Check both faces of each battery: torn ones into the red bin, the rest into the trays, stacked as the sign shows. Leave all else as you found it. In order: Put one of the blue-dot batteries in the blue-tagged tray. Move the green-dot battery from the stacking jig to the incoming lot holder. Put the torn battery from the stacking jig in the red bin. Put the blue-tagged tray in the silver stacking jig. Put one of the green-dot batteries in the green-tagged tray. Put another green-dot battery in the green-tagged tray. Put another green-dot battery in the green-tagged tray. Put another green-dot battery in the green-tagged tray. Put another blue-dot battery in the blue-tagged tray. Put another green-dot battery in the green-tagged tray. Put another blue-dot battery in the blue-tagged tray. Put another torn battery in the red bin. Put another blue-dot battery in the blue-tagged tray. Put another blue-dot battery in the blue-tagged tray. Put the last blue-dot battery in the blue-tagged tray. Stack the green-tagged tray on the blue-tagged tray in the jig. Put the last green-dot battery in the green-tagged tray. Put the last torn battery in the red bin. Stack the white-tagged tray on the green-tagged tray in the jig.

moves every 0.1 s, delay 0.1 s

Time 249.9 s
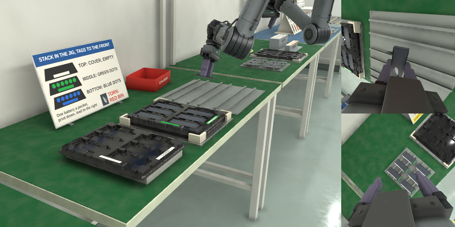C521 R631566767484588544593499537094e670559668 L537602632475591466546542578037e558552561

L461492462494491511500e502497479
L462493461495492510500e491491478
L461491462495492511500e486488479
L460490463495492511500
L462491463495492511500
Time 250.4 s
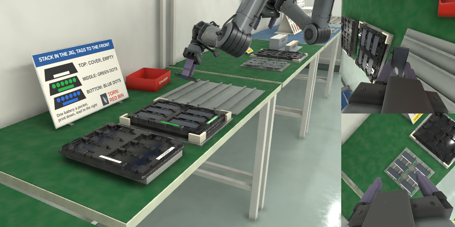C521 R631566767484588544593499537094e670559668 L515597611464580452522557579037e553547549

L462491463495493512500
L461490463495493512500
L463491464496493511500
L470493472497495509500
L479495480498497507500
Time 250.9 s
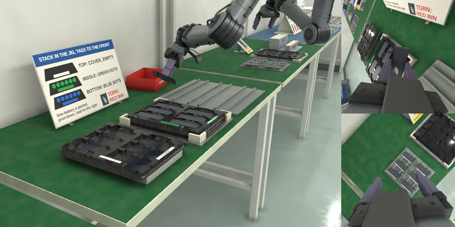C521 R631566767484588544593499537094e670559668 L491592589455565439495567575037e542536537

L489497489499499504500
L496499495
L499500499
hold
hold
